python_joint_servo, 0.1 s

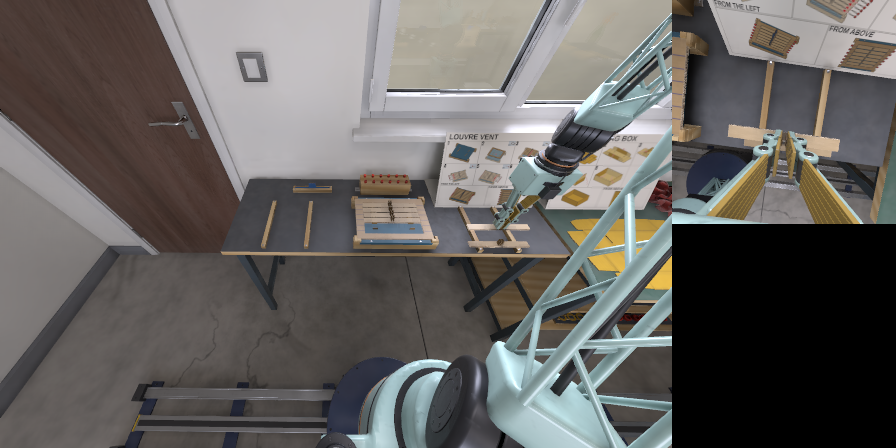R joints 35 33 119 0 28 -35, 568 -378 104, 1 0 -100, -1 -100 0, 9. Torso joints 13. Base. Head 0 50. Camera 57 210 708, 64 0 -77, 0 -100 0
arm.servo_j([0.611, 0.571, 2.069, 0.000, 0.492, -0.603])
arm.gripper.move(0.009)
torso.move(0.013)
base.move(0.000, 0.000, 0.000)
head.move(0.000, 0.877)

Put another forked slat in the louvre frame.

arm.servo_j([0.537, 0.538, 2.115, -0.003, 0.489, -0.526])
arm.gripper.move(0.000)
